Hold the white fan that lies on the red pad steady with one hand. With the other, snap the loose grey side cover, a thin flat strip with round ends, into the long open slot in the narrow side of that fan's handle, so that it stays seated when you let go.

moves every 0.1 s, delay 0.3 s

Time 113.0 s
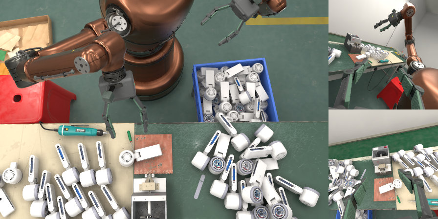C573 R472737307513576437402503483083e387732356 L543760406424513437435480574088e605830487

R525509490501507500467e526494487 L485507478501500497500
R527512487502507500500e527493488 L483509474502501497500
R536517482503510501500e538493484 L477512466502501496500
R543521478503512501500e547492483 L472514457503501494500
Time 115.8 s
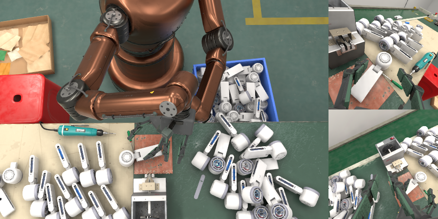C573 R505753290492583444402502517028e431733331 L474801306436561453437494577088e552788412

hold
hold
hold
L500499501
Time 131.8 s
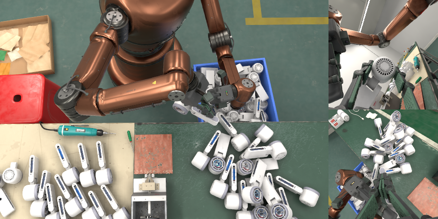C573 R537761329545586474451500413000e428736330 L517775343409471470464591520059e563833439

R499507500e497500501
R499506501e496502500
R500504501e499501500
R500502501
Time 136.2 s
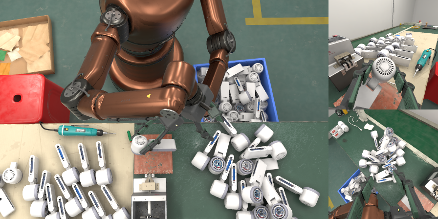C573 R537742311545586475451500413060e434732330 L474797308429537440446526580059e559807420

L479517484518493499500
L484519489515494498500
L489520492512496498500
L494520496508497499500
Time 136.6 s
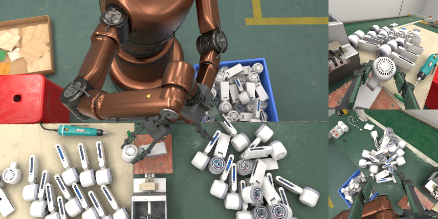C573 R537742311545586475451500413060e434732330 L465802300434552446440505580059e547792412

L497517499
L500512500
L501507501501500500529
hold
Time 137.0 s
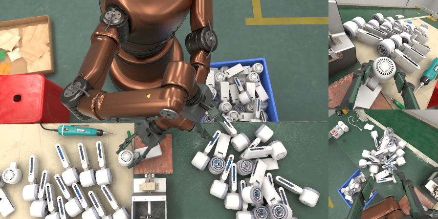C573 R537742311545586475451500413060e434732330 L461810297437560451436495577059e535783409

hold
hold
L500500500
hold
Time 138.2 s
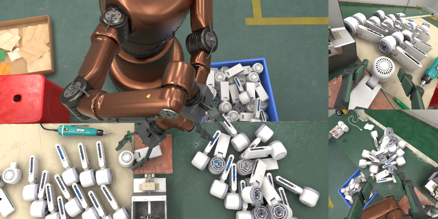C573 R537742311545586475451500413060e434732330 L462811298437561452436494576088e535785410

L526465521
L523467518
L516474513
L510480509
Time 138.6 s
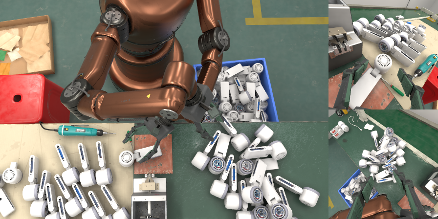C573 R537742311545586475451500413060e434732330 L471802305438561451435495576088e548787411

L505488505
hold
hold
hold
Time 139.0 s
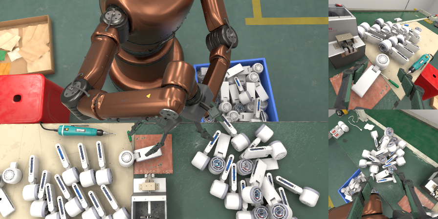C573 R537742311545586475451500413060e434732330 L476793309437561451435494576088e556785413

hold
hold
hold
hold
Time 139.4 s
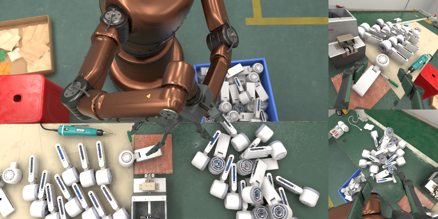C573 R537742311545586475451500413060e434732330 L477792309437561452436494576088e556784413

hold
hold
hold
hold
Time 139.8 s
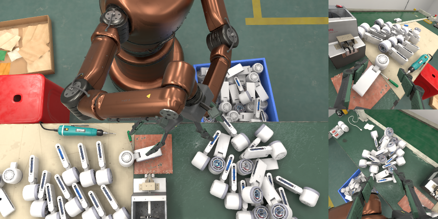C573 R537742311545586475451500413060e434732330 L477792309437561452436494576088e556784412

hold
hold
hold
hold
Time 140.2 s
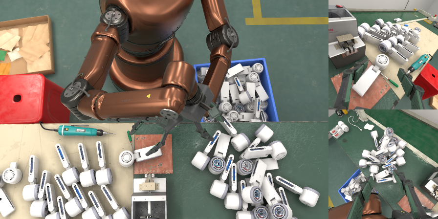C573 R537742311545586475451500413060e434732330 L477792309437561452436494576088e556784412

hold
hold
hold
hold
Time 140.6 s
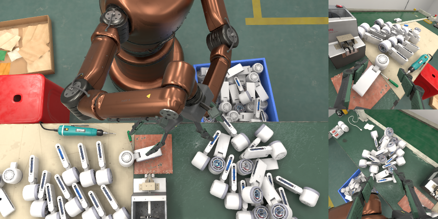C573 R537742311545586475451500413060e434732330 L477792309437561452436494576088e556784412

done
